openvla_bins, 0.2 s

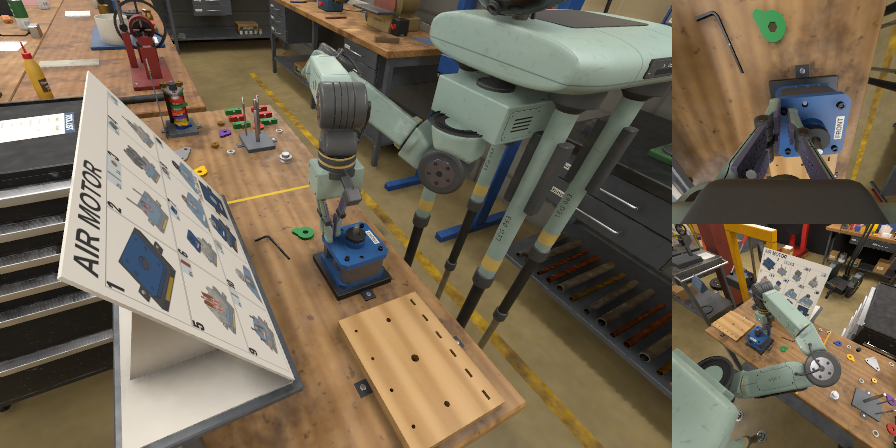R -9 9 678, -7 76 64, 93 -19 32, 8. Base. Camera 524, 7 -77 -64

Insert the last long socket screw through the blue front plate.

126 128 128 123 194 185 13 128 128 128
